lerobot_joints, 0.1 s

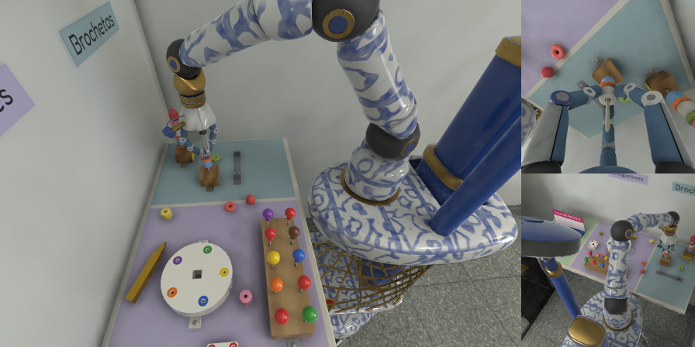R joints -21 32 -44 96 25 62 36, 525 -95 127, 0 0 -100, 39 -92 0, 24, tips 0 -19 146, 17 9 146, -19 11 146. Torso joints 520. Base. Camera 398 449 576, -5 -70 -71, -100 6 0
{"j1.pos": -20.5, "j2.pos": 32.4, "j3.pos": -44.2, "j4.pos": 95.9, "j5.pos": 25.3, "j6.pos": 62.0, "j7.pos": 35.8, "grip.pos": 17, "thumb_x.pos": 0.0, "thumb_y.pos": -19.2, "thumb_z.pos": 146.2, "index_x.pos": 16.5, "index_y.pos": 8.9, "index_z.pos": 146.4, "middle_x.pos": -18.6, "middle_y.pos": 11.4, "middle_z.pos": 146.1, "t1.pos": 519.8, "forward.pos": 0.0, "left.pos": 0.0, "turn_left.pos": 0.0}

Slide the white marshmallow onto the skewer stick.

{"j1.pos": -21.4, "j2.pos": 30.9, "j3.pos": -45.6, "j4.pos": 94.1, "j5.pos": 24.1, "j6.pos": 65.0, "j7.pos": 36.7, "grip.pos": 20, "thumb_x.pos": 0.0, "thumb_y.pos": -22.3, "thumb_z.pos": 146.2, "index_x.pos": 19.0, "index_y.pos": 10.4, "index_z.pos": 146.4, "middle_x.pos": -21.0, "middle_y.pos": 12.9, "middle_z.pos": 146.1, "t1.pos": 519.4, "forward.pos": 0.2, "left.pos": 0.1, "turn_left.pos": 0.0}
